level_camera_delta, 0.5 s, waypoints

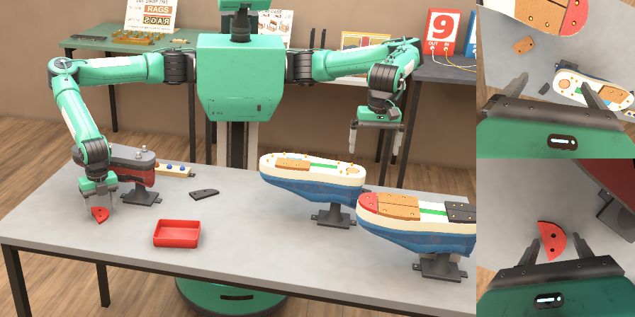R -418 890 1375, 0 100 0, 86 0 51, 68. L 392 618 1290, 1 100 0, -100 0 8, 110. Base. Camera 907, 1 45 89, 100 -2 0

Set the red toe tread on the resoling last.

R500500500500500500475 L500500500500500501500 B500500500
